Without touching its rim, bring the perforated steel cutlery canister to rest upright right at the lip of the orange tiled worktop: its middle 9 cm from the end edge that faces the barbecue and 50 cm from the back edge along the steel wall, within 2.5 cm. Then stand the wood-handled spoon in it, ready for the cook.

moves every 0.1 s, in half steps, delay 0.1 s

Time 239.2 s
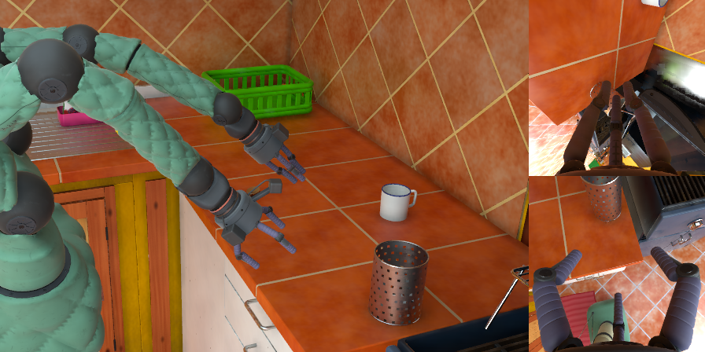C524 R517680563569571513551465421102e423577518 L528675642570570510541448575024e405599639

L406562606518474522503e479494524
L408562608518474522500e485492526
L409564606518476522503e490498526
L412566606520476520500e496504526
L412570606520476520503e503512527
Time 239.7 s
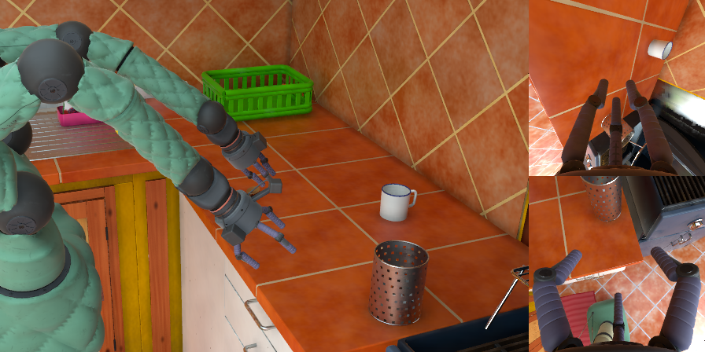C524 R517680563569571513551465421102e423577518 L511687662557577530535444575031e400598644

L414574603518474522500
L418578601518474522503
L425582600518474522500e523538525
L431590596518474522500e534548528
L440592589520476520500e540552527
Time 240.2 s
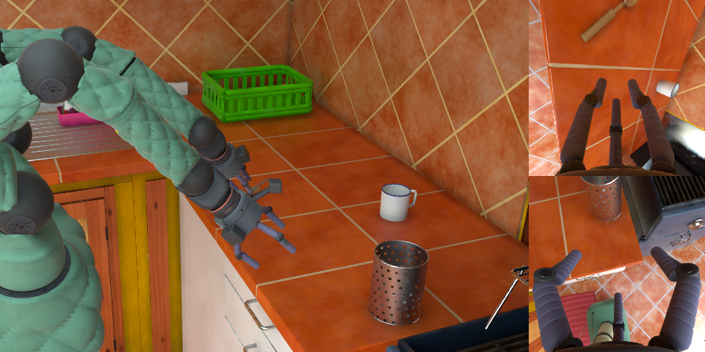C524 R517680563569571513551465421102e423577518 L496702682540579547531440574038e400602648

L452586578517478517503
L463570560514484515500
L473552543509488511500
L483532525
L489516512504496504500
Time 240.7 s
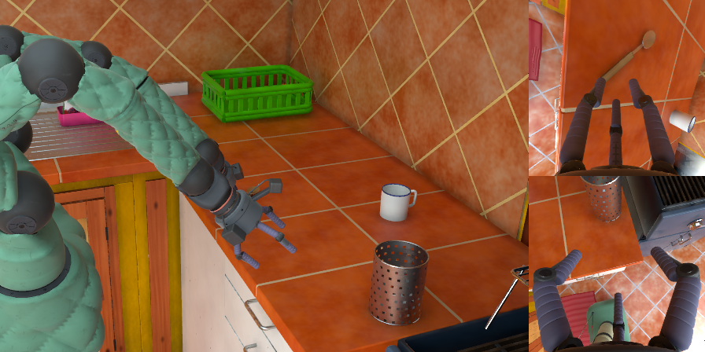C524 R517680564569571513551465421102e423577518 L488716695526577558529436572041e407611653

hold
hold
hold
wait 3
L500496497
hold
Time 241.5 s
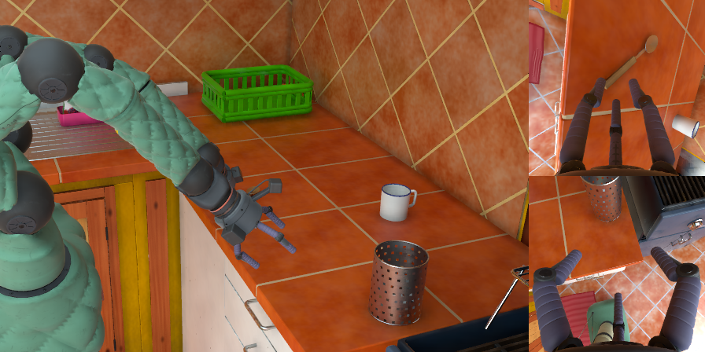C524 R517680563569571513551465421102e423577518 L487719697524576560529436571041e408613653

hold
hold
L500504503
L502512507499500499495
L507526514
L508534518499500499494
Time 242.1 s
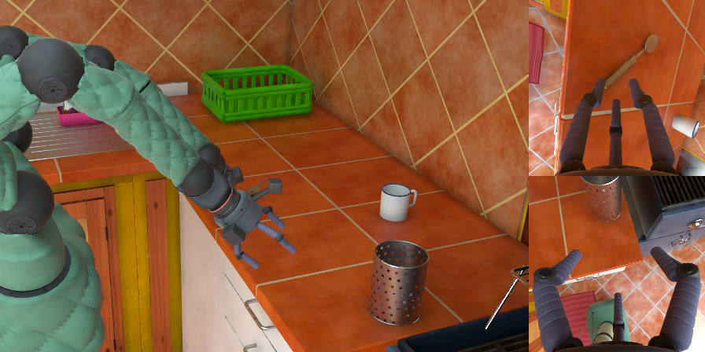C524 R517680563569571513551465421102e423577518 L488719697524576560528436571041e409614653

L510538519
L507536517
L505526512
L502518510501500499493
L500510506
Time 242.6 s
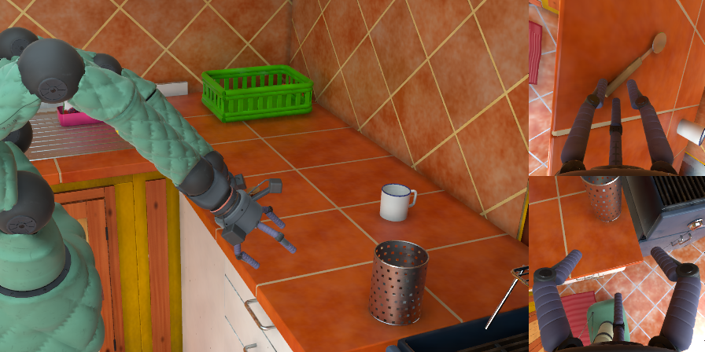C524 R517680564569571513551465421102e423577518 L489727700524577559528436572035e412619655

L499508501
L499506499500500500500
hold
hold
L499506499499500499473
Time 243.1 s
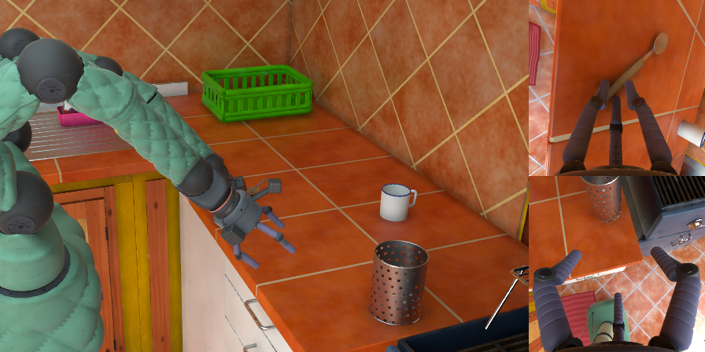C524 R517680563569571513551465421102e423577518 L490728701524576560528435571027e412621655

hold
hold
hold
hold
hold
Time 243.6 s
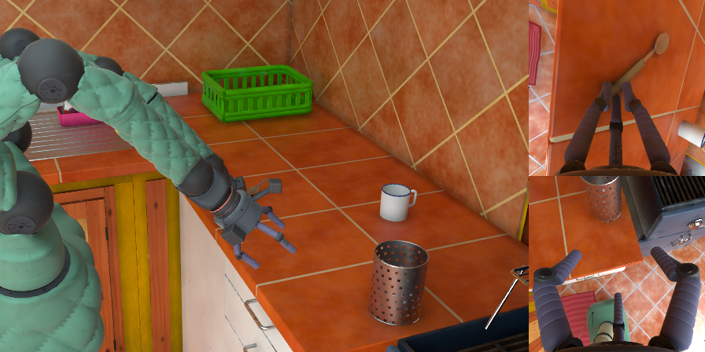C524 R517680563569571513551465421102e423577518 L490728701524576560528436571019e412621655

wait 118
L497494500
L499484499
L501464496497498497500
L505438491495496493500
L510414482489492485500
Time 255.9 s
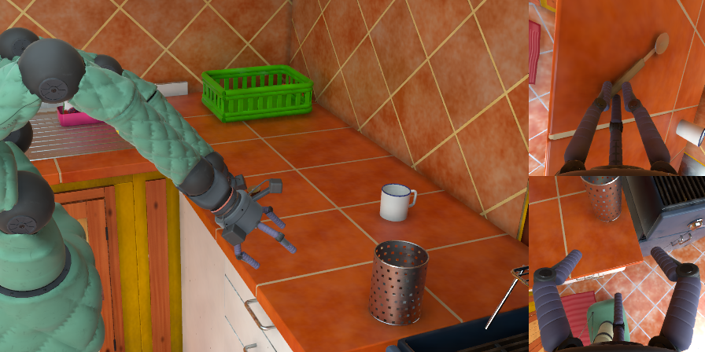C524 R517680564569571513551465421102e423577518 L490726700524577559527436572019e412620655

L517398475483488480500
L527388463477484472500
L535384451472482468500
L544388438469478465500
L554390427467478465500
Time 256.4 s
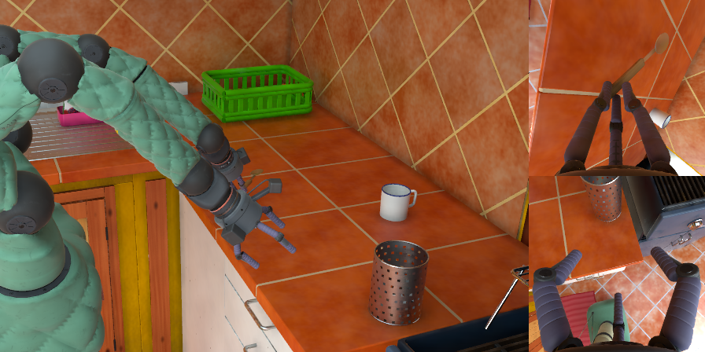C524 R517680563569571513551465421102e423577518 L494709695531579553513441580019e406607653

L560396417464476465500
L565404411463476467500
L569410406463476467500
L570414402463476467500
L573416399463476467500
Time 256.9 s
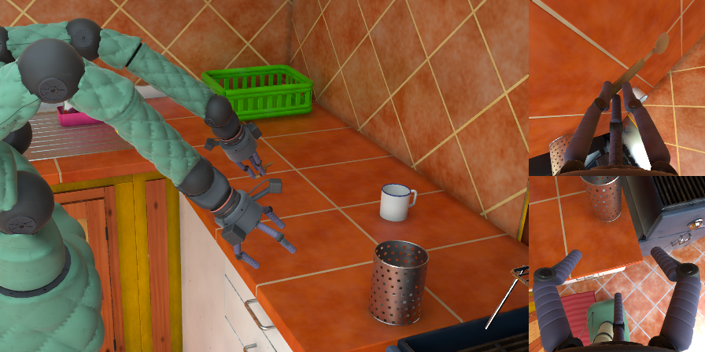C524 R517680563569571513551465421102e423577518 L505690680542581541488461591019e404597649

L574420398461476468500
L576426396460476470500
L576430396460478470500
L574434398460478470500
L574436398459480471500
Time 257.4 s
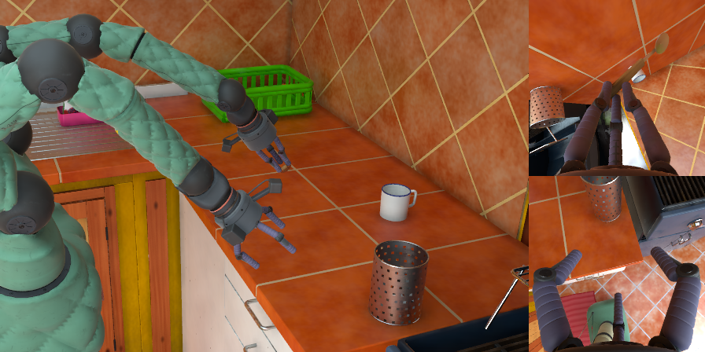C524 R517680563569571513551465421102e423577518 L520675661553580528467490594019e406594644

L572440398457480470500
L573440399456482472500
L570444402456484472500
L569448404454484473500
L568450405453486475500
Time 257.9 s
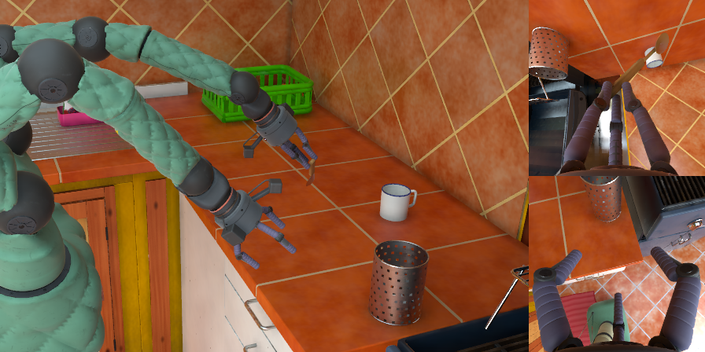C524 R517680563569571513551465421102e423577518 L537663639566574512455526585019e411594638

L566452407452486476500
L565456408450490478500
L564458410452490479500
L564460412451492480500
L561462413449494482500e541520480
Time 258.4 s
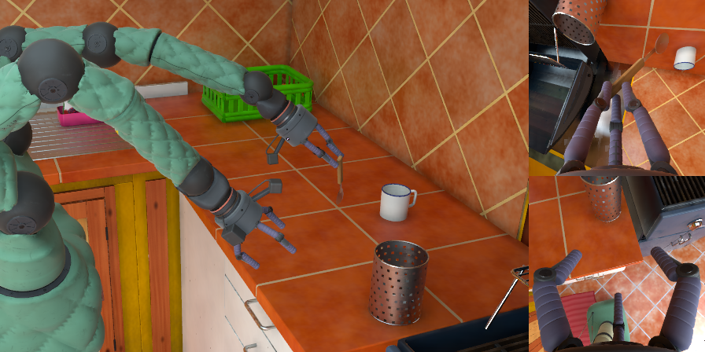C524 R517680563569571513551465421102e423577518 L550655621576565496454558568019e418596634

L560466417448496483500
L559470418447496485500
L557476420447498488500
L555482420447498491500
L552486426448500492500
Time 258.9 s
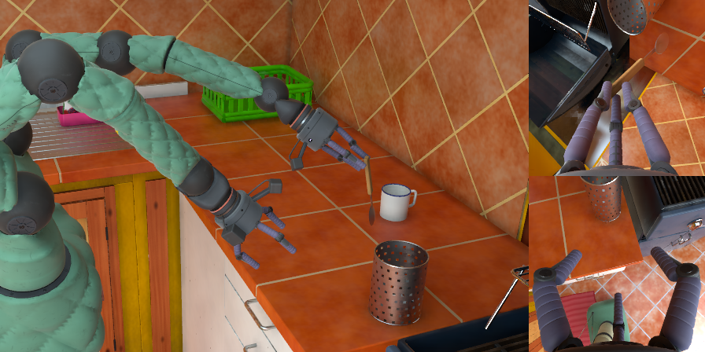C524 R517680563569571513551465421102e423577518 L561650606582554480459579545019e426599630

L545488433454502492500
L535490448461502492500
L525490463471502493500
L514492478
hold
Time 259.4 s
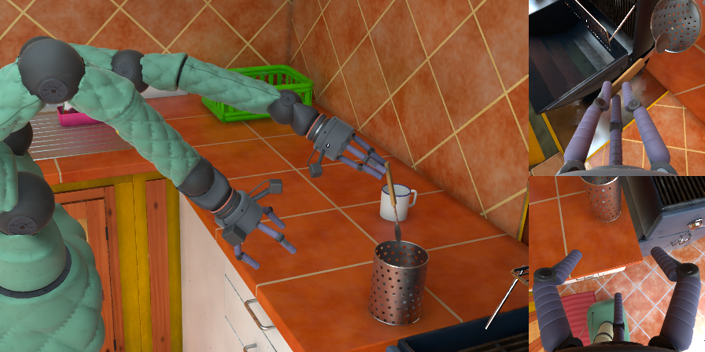C524 R517680563569571513551465421102e423577518 L571648593584542465463591518019e433608626

L500496497496500499500
L497496500
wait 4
L495496503
hold
hold
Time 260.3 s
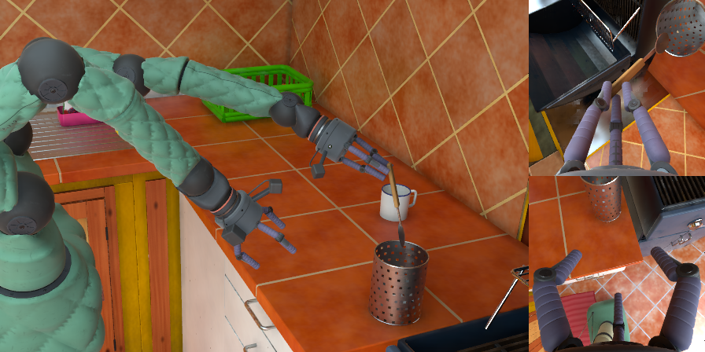C524 R517680563569571513551465421102e423577518 L571648592584540463463592516019e434611625

hold
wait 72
L500508500501500501500
L504520498503500505500
L510546495505500512500
L518566492508500518500
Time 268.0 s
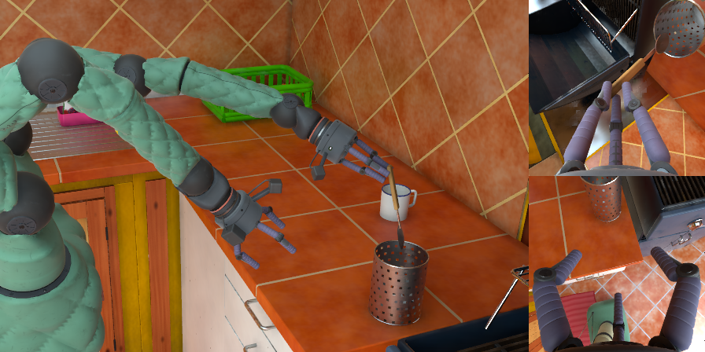C524 R517680563569571513551465421102e423577518 L572650592583542464462591517019e435611625

L523592489510500525500
L530608487513500528500e571556474
L532614485513500530500e569576467
L530614487515500529500e570598460
L525604490513498525500
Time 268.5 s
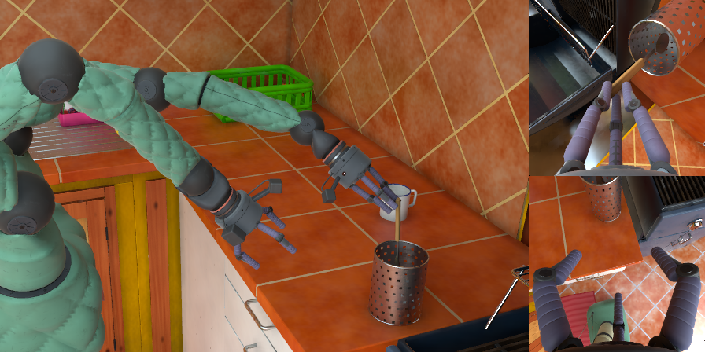C524 R517680563569571513551465421102e423577518 L577667590575556466448583523019e445617622

L518594492511498521500
L511574494508498515500
L505554497
L500534500e517528493
L496520502e511512499
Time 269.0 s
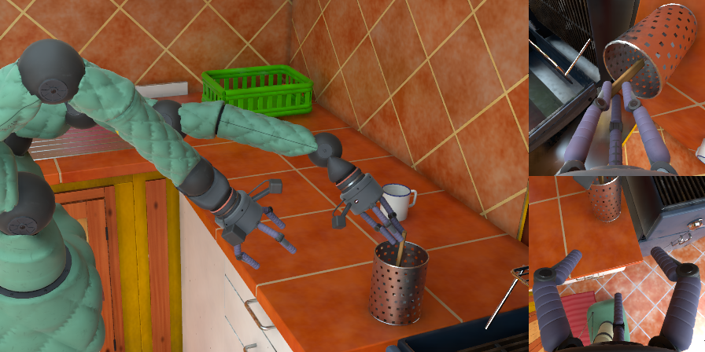C524 R517680563569571513551465421102e423577518 L582686588566569471437573528019e454633616

L496508502e506500502
L494506500500500500511e506506500
L494506500
hold
hold
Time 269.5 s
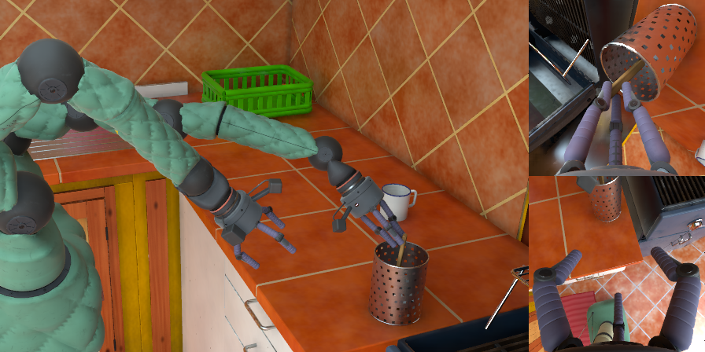C524 R517680563569571513551465421102e423577518 L582687588567568471437573527019e455633616

hold
hold
hold
L490490502
L486484507500500500503
